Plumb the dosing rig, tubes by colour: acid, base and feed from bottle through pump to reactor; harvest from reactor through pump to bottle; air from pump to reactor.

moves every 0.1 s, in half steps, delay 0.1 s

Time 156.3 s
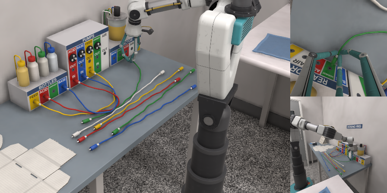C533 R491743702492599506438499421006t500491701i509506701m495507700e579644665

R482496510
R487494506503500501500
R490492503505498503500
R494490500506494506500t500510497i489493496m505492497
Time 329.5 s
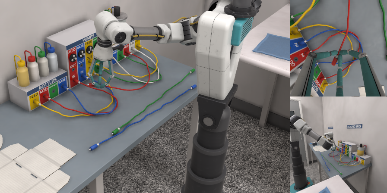C533 R460728620486598511495510401004t500491700i508505700m497507698e555677642

R473502538498548513500
R472502537498548513500
R472502537498548513500
R472502537496548514500
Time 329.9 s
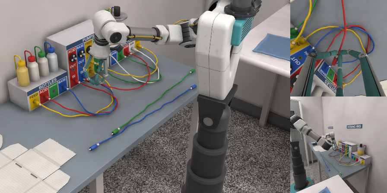C533 R456729626482598513471508405004t500491700i508504700m497507698e554679640

R473504538496548514500
R471504539496546514500
R466508538497538511500
R464510537497530509500
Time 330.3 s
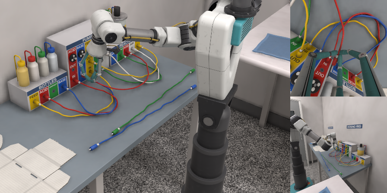C533 R450730634479596516445502416004t500491700i508504700m497507698e553681638

R466510532
R472508524499510503500
R483504512
hold
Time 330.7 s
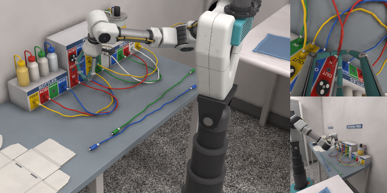C533 R445732638478596516440500420004t500491700i508504700m497507698e550681637

hold
hold
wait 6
R493496504501508502500
R486496509499514504500
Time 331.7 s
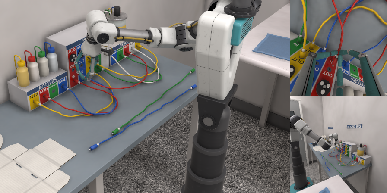C533 R445732638478596517439500420004t500491700i508504700m497507698e550681637

R481496513499514504500
R479496513499508503500
R481496513
R483496512
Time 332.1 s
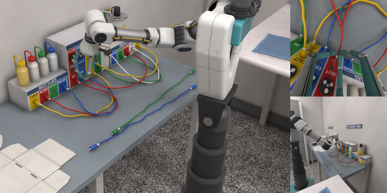C533 R442732641478596517435498424004t500491700i508504700m497507698e547680636

R488496508
R491492505502496499500
R494484500502492499500t500510497i489494496m503493498
R492476496504486499500t500511496i488493495m504492497
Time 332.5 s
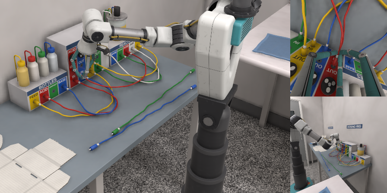C533 R440732642478596517436499423004t500491700i508504700m498507698e546679636

R494472494506482498500t500512496i486492494m505491497
R494472494506480498500t500513495i485492493m506491496
R494478496t500514495i484491493m507490496
Rt500515495i483491493m507490496
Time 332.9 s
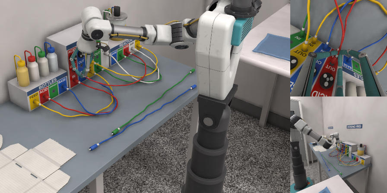C533 R440729641478596517443502418003t500491700i508504700m499506697e545677637

hold
hold
hold
R494494506t500523491i473485487m515485491
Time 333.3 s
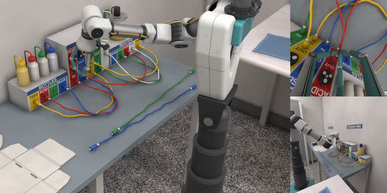C533 R440728641478596517444502417002t500491700i508504700m500506697e545677637

R489494510t500533484i461477477m528478482
R485494511t500536482i457475473m531476479
R483494512t500536482
R483492512m529477480
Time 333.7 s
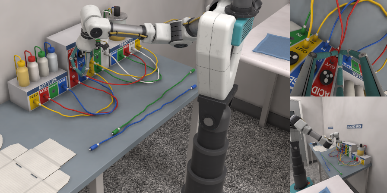C533 R439728641479596516445502417001t500492700i507504700m503505695e544677637

R482490514
hold
hold
hold
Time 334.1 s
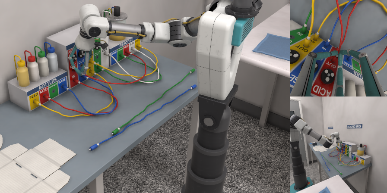C533 R439728642479596516444502417001t500492700i507504700m503505695e543676637

R494494502t500533484i460477476m526479483
R501496497t500526488i468482483m518483489
R504498494t500521491i474485487m513486493
R506498494t500518493i478487490m509489495
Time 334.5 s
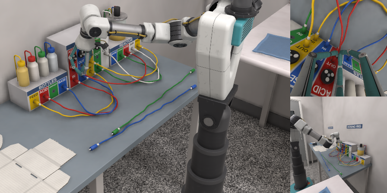C533 R439728642478596517444502417001t500492700i507504700m502504696e544677637

R506498494t500516494i481489492m506491497
Rt500514495i483491493m504492498
Rt500510497i489494496m499495501
hold
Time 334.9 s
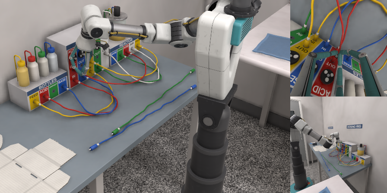C533 R439728642478596517444502417002t500491700i508504700m501504696e545677637

hold
hold
R501498497t500509496i490495496m498496500
R499496498t500501498i498499498m491500502
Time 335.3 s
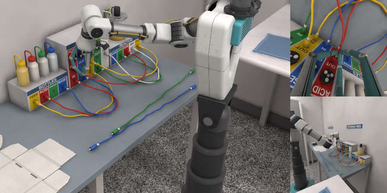C533 R439728642478596517444502417002t500491701i508504700m501504696e545677637

Rt500492499i507504499m484504503
R501494497t500489499i510506499m482506503
R505486496502498499500t500490500i511506500m483506503
R510474491502496499500t500496500i505503500
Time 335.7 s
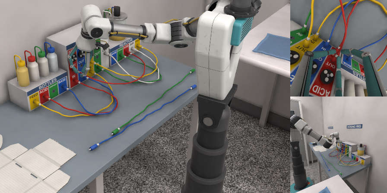C533 R440727641478596517445502417029t500479700i518510699m482511699e545677637

R522464478501486497500m497501501
R535460465502476493500m501499500
R548472455503466489500
R557488448504458486500
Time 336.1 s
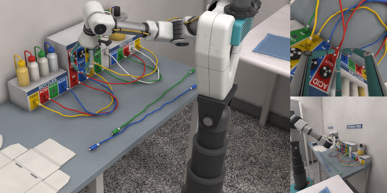C533 R446722636479597516457505410029t500479700i518510699m482510700e547676640

R560504445504454486500
R561512442504452486500
R561518442504450486500
R561520442502450487500
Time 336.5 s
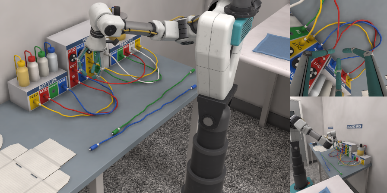C533 R456724627483598513484510402029t500479700i518510699m482510700e552676642

R561520442502450487500
R563520442502450487500
R561518442502450487500
R563520442500450487500
